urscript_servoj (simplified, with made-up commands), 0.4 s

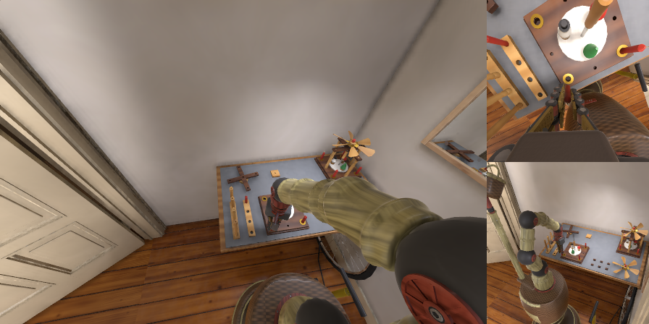R joints -11 -19 38 122 0 39 27, 358 66 103, 0 0 -100, -27 -96 0, 11. Torso joints 173. Base. Camera 55 194 825, 69 1 -72, 2 -100 0
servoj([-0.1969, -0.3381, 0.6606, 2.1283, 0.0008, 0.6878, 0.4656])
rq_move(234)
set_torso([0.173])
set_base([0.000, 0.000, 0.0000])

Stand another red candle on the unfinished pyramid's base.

servoj([-0.1815, -0.3155, 0.6658, 2.1083, 0.0015, 0.6802, 0.4493])
rq_move(254)
